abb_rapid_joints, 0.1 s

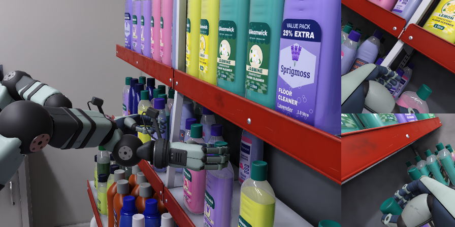R joints 137 -1 46 81 68 33 95, 688 -108 218, 96 26 -9, 26 -96 4, 25, tips 13 16 104, 17 54 106, 3 54 105, -10 58 102. L joints 137 35 65 116 53 50 65, 602 103 218, 77 -63 -9, -64 -77 -4, 60, tips 13 -3 104, 18 -75 106, 3 -75 105, -11 -76 102. Torso joints 786. Camera 318 -917 513, 29 93 -24, 95 -30 1
T_ROB_R: MoveAbsJ [137.0,-0.9,45.7,81.2,68.4,33.3,94.7], vmax, fine, tool0;
T_ROB_R: g_MoveTo 25.5;
T_ROB_R: Set_thumb [13.1,15.8,104.4];
T_ROB_R: Set_index [17.2,53.8,105.6];
T_ROB_R: Set_middle [3.3,54.0,105.4];
T_ROB_R: Set_ring [-10.2,57.7,101.5];
T_ROB_L: MoveAbsJ [136.7,34.6,65.2,115.8,52.8,49.5,65.2], vmax, fine, tool0;
T_ROB_L: g_MoveTo 60.1;
T_ROB_L: Set_thumb [12.6,-2.7,104.3];
T_ROB_L: Set_index [17.7,-75.3,105.6];
T_ROB_L: Set_middle [3.0,-75.3,105.4];
T_ROB_L: Set_ring [-10.6,-75.9,102.3];
Set_torso [785.8];

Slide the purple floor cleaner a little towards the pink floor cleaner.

T_ROB_R: MoveAbsJ [137.0,-1.0,45.7,81.1,68.3,33.2,94.7], vmax, fine, tool0;
T_ROB_R: g_MoveTo 27.3;
T_ROB_R: Set_thumb [13.0,15.0,104.4];
T_ROB_R: Set_index [17.1,54.6,105.6];
T_ROB_R: Set_middle [3.1,54.9,105.3];
T_ROB_R: Set_ring [-10.3,58.6,101.4];
T_ROB_L: MoveAbsJ [136.7,34.6,65.1,115.7,52.7,49.5,65.1], vmax, fine, tool0;
T_ROB_L: g_MoveTo 59.7;
T_ROB_L: Set_thumb [12.6,-3.6,104.2];
T_ROB_L: Set_index [17.6,-75.0,105.6];
T_ROB_L: Set_middle [3.0,-75.4,105.4];
T_ROB_L: Set_ring [-10.4,-76.4,102.2];
